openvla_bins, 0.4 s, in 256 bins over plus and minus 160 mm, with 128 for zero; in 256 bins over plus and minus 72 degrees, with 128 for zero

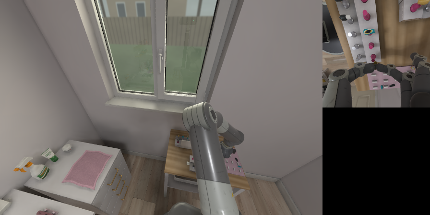R 428 382 812, 1 77 63, 36 -59 72, 3, tips 0 -16 157, 30 100 173, 0 10 161, -30 107 171. Base. Camera 892, 0 -79 -62

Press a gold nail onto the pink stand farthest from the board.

126 134 128 129 130 129 0 128 128 128 128 128 128 128 128 128 128 128 128 128 128 128
